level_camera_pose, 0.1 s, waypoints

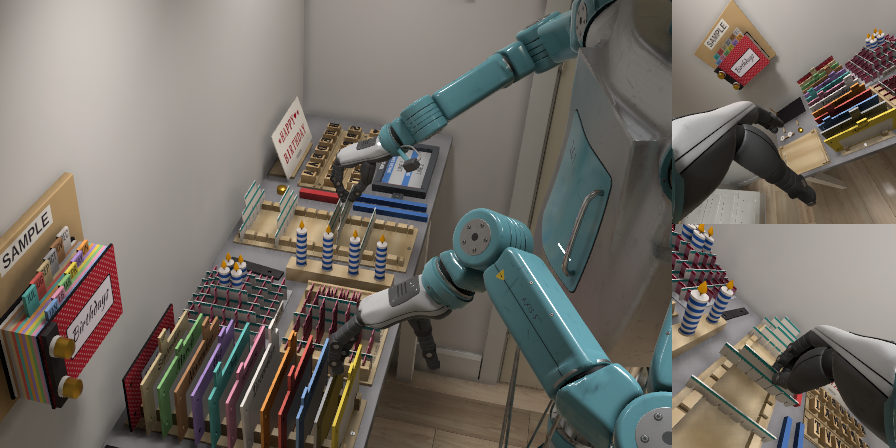R 56 919 1411, -13 99 3, -97 -13 21, 0, tips 15 41 124, 24 54 125, 7 53 125. L 87 749 777, 0 100 0, 100 0 0, 96, tips 15 12 123, 21 -106 124, 4 -106 125. Base. Camera 1016, 2 57 82, 100 -3 0
R514730603487599503403487521000t500500500i500500500m500500500 L522687444500600500600500500096t500500500i500500500m500500500 B500500500

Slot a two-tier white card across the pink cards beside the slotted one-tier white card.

R513713600487599501401487499000t501510496i499497499m499496498 B500501500
